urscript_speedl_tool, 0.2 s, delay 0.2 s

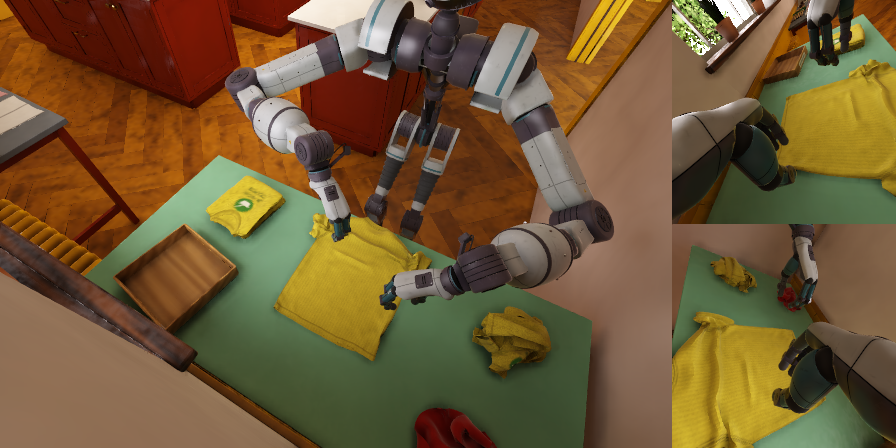R 20 802 555, 0 100 -1, 38 -1 -92, 34, tips 22 30 153, 30 85 154, 6 84 154. L 201 803 323, -1 100 0, 100 1 0, 39, tips 22 -29 153, 30 -88 154, 6 -88 154. Base. Camera 974, 2 82 58, 100 -2 0

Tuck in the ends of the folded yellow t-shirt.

speedl(in_tool([0.122, 0.106, 0.033, 0.01, -0.01, -0.40]), a=5) # right
rq_move(196) # right
set_thumb([0.000, 0.000, 0.000]) # right
set_index([0.000, -0.005, 0.000]) # right
set_middle([0.000, -0.007, -0.003]) # right
speedl(in_tool([-0.055, -0.043, 0.042, -0.02, 0.02, 0.33]), a=5) # left
rq_move(177) # left
set_thumb([0.000, -0.006, -0.001]) # left
set_index([0.000, 0.015, -0.002]) # left
set_middle([0.001, 0.004, -0.002]) # left
set_base([0.000, 0.000, 0.00])
